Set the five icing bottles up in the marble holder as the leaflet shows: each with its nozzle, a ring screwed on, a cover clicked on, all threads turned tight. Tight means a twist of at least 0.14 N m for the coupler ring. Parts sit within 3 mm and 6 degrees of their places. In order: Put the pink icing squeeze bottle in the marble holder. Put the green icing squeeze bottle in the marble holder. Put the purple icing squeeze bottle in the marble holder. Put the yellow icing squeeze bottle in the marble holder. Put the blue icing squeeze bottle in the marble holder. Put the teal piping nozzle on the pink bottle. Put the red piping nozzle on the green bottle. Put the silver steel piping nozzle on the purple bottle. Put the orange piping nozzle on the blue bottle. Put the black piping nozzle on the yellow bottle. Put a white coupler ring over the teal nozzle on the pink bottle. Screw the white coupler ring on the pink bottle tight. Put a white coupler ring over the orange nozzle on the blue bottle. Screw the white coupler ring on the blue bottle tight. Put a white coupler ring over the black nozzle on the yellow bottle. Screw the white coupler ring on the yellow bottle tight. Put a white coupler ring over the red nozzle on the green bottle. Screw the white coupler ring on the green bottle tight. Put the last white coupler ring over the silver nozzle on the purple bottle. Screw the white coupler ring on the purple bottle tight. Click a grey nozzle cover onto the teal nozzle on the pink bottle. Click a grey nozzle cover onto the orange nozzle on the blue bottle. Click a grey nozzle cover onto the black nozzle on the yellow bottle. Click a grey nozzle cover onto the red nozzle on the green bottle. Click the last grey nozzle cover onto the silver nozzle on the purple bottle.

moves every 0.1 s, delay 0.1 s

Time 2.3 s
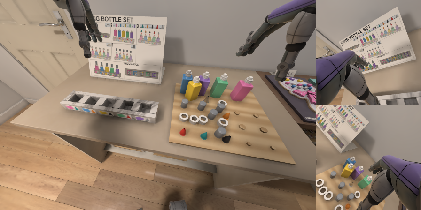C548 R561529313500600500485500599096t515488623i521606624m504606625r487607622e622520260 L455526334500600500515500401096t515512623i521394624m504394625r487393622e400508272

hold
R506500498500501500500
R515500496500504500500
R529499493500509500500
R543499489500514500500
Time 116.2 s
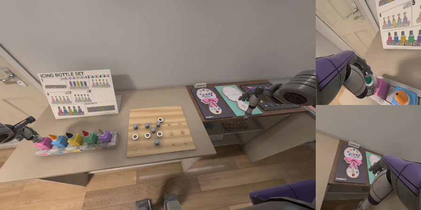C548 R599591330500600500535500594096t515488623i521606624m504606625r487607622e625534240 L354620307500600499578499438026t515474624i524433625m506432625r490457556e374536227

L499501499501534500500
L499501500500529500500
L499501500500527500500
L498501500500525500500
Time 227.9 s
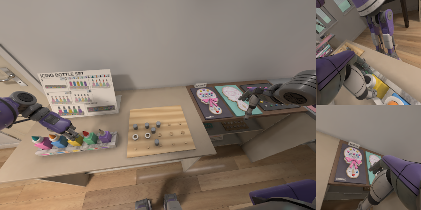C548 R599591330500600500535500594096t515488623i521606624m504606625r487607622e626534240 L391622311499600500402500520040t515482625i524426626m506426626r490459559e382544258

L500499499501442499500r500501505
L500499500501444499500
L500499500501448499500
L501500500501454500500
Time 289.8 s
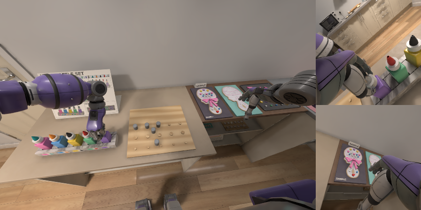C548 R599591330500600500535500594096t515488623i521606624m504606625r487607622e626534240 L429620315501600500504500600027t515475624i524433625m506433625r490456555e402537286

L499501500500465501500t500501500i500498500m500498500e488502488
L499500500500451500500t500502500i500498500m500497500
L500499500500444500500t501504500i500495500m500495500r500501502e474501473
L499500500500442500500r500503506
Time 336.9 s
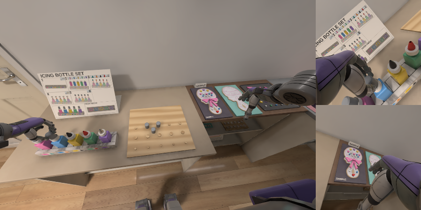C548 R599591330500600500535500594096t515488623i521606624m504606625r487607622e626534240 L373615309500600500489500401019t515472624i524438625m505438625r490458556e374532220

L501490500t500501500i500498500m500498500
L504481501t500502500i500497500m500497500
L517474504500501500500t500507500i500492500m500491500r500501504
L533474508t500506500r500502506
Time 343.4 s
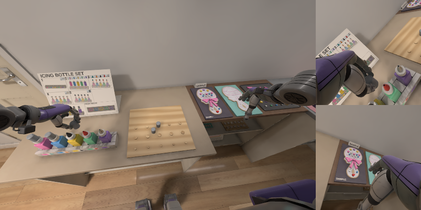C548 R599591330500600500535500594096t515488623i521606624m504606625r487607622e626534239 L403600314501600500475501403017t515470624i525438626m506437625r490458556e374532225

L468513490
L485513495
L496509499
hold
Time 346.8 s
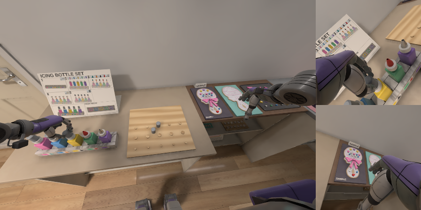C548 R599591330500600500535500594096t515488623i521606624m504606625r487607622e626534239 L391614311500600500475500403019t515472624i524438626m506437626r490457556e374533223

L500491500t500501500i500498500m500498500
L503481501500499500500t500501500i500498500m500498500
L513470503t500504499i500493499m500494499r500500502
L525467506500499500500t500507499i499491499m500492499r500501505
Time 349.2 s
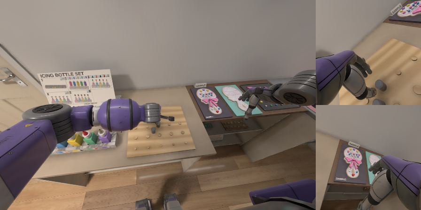C548 R599591330500600500535500594096t515488623i521606624m504606625r487607622e625534240 L501630340500600500494500400036t515479624i524427625m507428625r490460566e427562292

L500508501
L499503500
L500500500500500500500
hold
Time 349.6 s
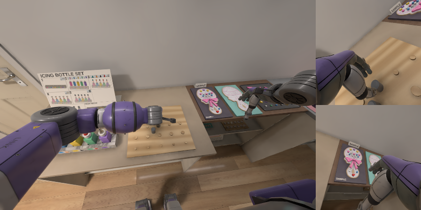C548 R599591330500600500535500594096t515488623i521606624m504606625r487607622e626534240 L501632340500600500494500400036t515479624i524427625m507428625r490460566e430565292

L500502500
L499511500
L500521500
L500523500
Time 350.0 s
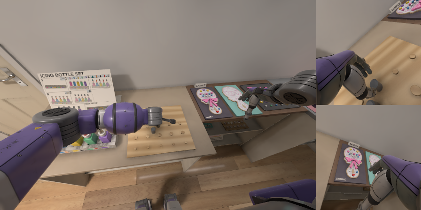C548 R599591330500600500535500594096t515488623i521606624m504606625r487607622e626534240 L501635340500600500494500400036t515479624i524427625m507428625r490460566e430566292

L500518500
L500511500
hold
L500500500
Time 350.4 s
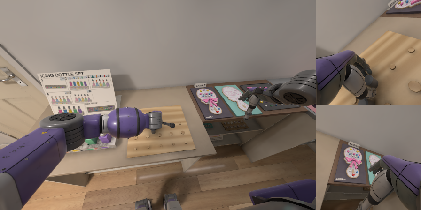C548 R599591330500600500535500594096t515488623i521606624m504606625r487607622e626534240 L501642340500600500494500400036t515479624i524427625m507428625r490460566e432570290

hold
Lt500498500i500501500m500503500
Lt500496500i500503500m500505500
Lt500496500m500505500
Lt500496500i500503500m500505500
Lt500496500i500503500m500505500
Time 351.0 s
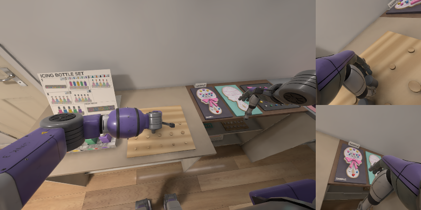C548 R599591330500600500535500594096t515488623i521606624m504606625r487607622e626534240 L501642340500600500494500400030t515476624i524430625m507432625r490460566e432570290

Li500503500m500505500
Lt500496500i500503500m500506499
Lt500501500i500503500m500500499
Li500503501
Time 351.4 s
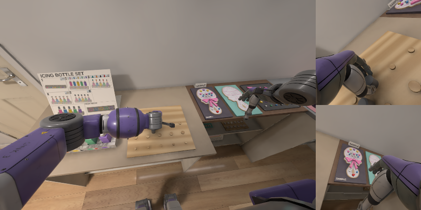C548 R599591330500600500535500594096t515488623i521606624m504606625r487607622e626534240 L501642340500600500494500400023t515473624i524433625m507436626r490460566e432570290

Li500503501
Li500504500
Li500506499
Lt500499500i500503500
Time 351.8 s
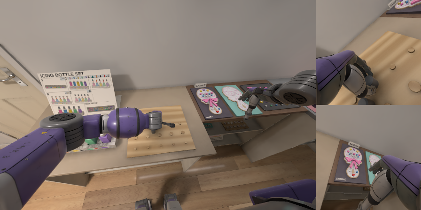C548 R599591330500600500535500594096t515488623i521606624m504606625r487607622e626534240 L501642340500600500494500400023t515474624i524436626m507436625r490460566e432570290

Lt501488498i499505499m500504499r500500499
Lt501481495i499507498m499507498r500500497
Li499508497
L500498500t502481494i498511496m499508497r500500497
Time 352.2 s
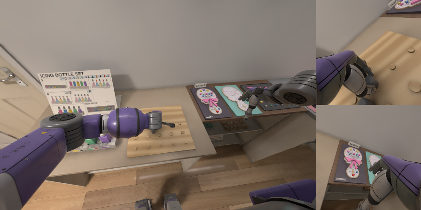C548 R599591330500600500535500594096t515488623i521606624m504606625r487607622e626534240 L501642340500600500494500400020t515472624i524437626m506437625r490460565e432570290

L500490500t503478493i498513495m500510496r500500497e497492503
L498479499t503478492e492486505
L488465497i498513495r500500497e480480504
L476457493499500500500r500499497e468477500
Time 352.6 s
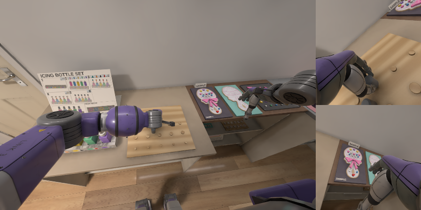C548 R599591330500600500535500594096t515488623i521606624m504606625r487607622e625534240 L501637340500600501494501400018t515471624i524438625m506438625r490460561e431567291

L462456489t503474491i497514495m499511495e457474493
L451461486t503471489i497516494m499513494r500499498e449474484
L444468483t504468487i496518493m499514493r500499498e445475476
L442474482e447476469
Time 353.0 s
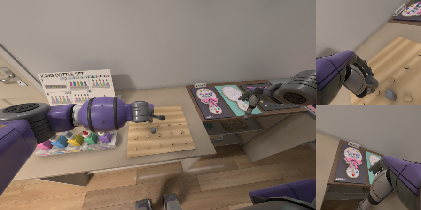C548 R599591330500600500535500594096t515488623i521606624m504606625r487607622e625534240 L487621336500600500494500400018t515471624i525438625m506438624r490459558e414557288

L439478482499501500500r500499499e447476461
L439481482r500499499e451477456
L438482481e455477450
L439483481e461477446
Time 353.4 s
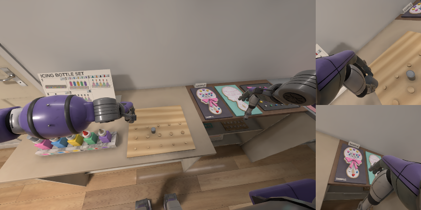C548 R599591330500600500535500594096t515488623i521606624m504606625r487607622e626534240 L462611329500600500493500400017t515471624i523438625m505438624r490458556e392547273

L439482482e467476442
L437485481
L439487482
L438490482t503471489i498517494m500512495r500499500
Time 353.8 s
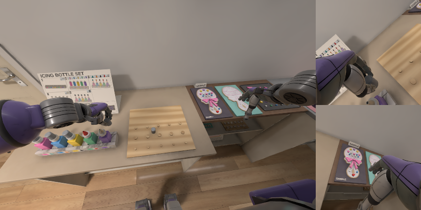C548 R599591330500600500535500594096t515488623i521606624m504606625r487607622e626534239 L437604321500600500493500400017t515471624i523438625m505438624r490457556e378538249

L443498483500501500500t503470487m500513494
L452505486t503468487i497518493
L471511491
L486513496t503469487
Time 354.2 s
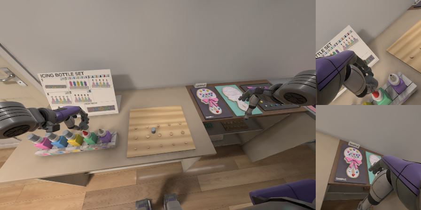C548 R599591330500600500535500594096t515488623i521606624m504606625r487607622e626534240 L414602314501600500492500400017t515470624i524438625m505438624r490456556e374533228

L496509499
Lt502476491i498515495m501510496
Lt502478492i499513495m501509496
hold
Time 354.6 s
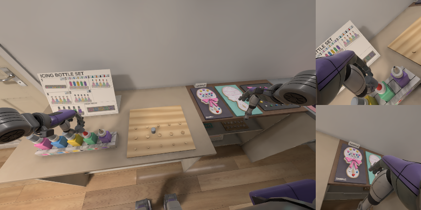C548 R599591330500600500535500594096t515488623i521606624m504606625r487607622e626534239 L410606313501600500492500400018t515471624i523438625m505438624r490456556e374533226

hold
L501502501
L501505501
L500511501
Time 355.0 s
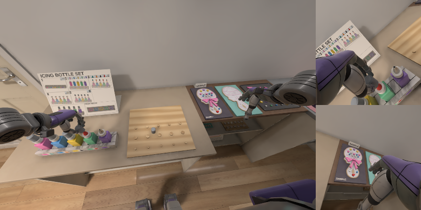C548 R599591330500600500535500594096t515488623i521606624m504606625r487607622e626534239 L410606313500600500492500400018t515471624i524438625m506437624r490456556e374533226

L500516500
L500516500
L500514500
L500512500
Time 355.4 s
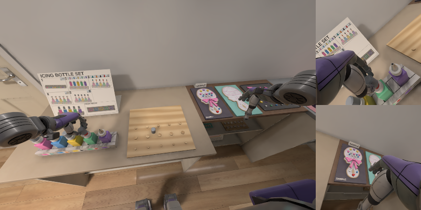C548 R599591330500600500535500594096t515488623i521606624m504606625r487607622e626534239 L411611313501600500492500400018t515471624i524438625m506437624r490456556e374535228

L500511500
L500511500
L500511499t503476491i497513495
L500506499t503472490i497514495m499511496
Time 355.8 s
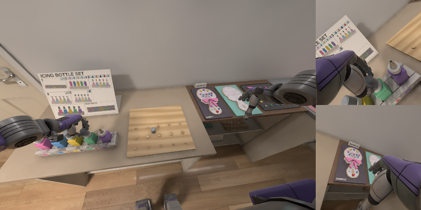C548 R599591330500600500535500594096t515488623i521606624m504606625r487607622e625534240 L410615314500600501492501400018t515471624i524439625m506438624r490456556e374536230

L500501499t504469487i497515494m499512495
L500498499t504467487i498516494m499513495
L499496499
L500496500
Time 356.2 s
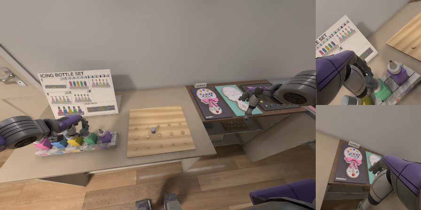C548 R599591330500600500535500594096t515488623i521606624m504606625r487607622e626534239 L411615313500600500492500400017t514471624i524439625m505438624r490456556e374536229

L500497500t503475491i497513496m501510496
Lt503478492i497512496m501509496
hold
hold
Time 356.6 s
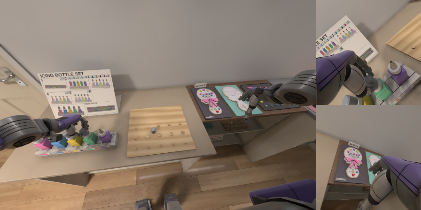C548 R599591330500600500535500594096t515488623i521606624m504606625r487607622e626534239 L410614313500600500492500400018t515471624i525438625m506438624r490456556e374536229

L500501500
L500503500
hold
hold
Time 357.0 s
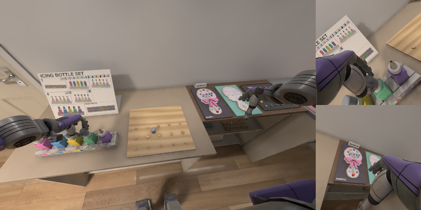C548 R599591330500600500535500594096t515488623i521606624m504606625r487607622e626534239 L410614313500600500492500400018t515471624i525438625m506438624r490456556e374536229

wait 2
Lt502483495i498510497m499507497
L500499500t501494499i499503499m500503499
Lt500501500i500499500m500499500
L500498500i500498500
L501491500t500501499i500498500m500498500
L504481501t500502500i500498500m500498500
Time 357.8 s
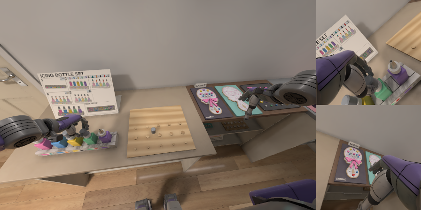C548 R599591330500600500535500594096t515488623i521606624m504606625r487607622e626534239 L410614313500600500492500400022t515473624i525437626m506436624r490456556e374536229

L516475504500502501500t500505500i500493500m500494500r500501502
L532475506500503501500t500506501i500492500m500492501r500501505
L547484510500504500500t500504500i499494500m500494501r500501505e503501531
L557494512500505500500r500501505
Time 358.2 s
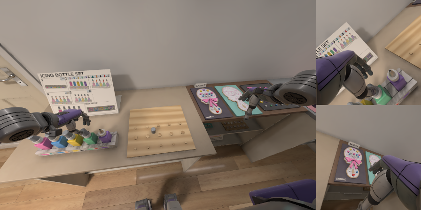C548 R599591330500600500535500594096t515488623i521606624m504606625r487607622e626534240 L417605315500600500490500400032t515477624i525430625m506431624r490457558e374535231

L561503513500506500500r500501505
L562509512499506500500r500501504
L561512512500506500500r500501503
L560513512500507500500r500501502e526518552
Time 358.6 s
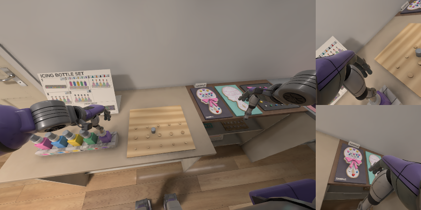C548 R599591330500600500535500594096t515488623i521606624m504606625r487607622e626534240 L441606319500600500483499402036t515479624i524428625m506428625r490459564e378539250

L559515511500507499500e530518550
L559515512500507499500e534519547
L558519511500506500500e538522542
L557521511501506500500e542522538
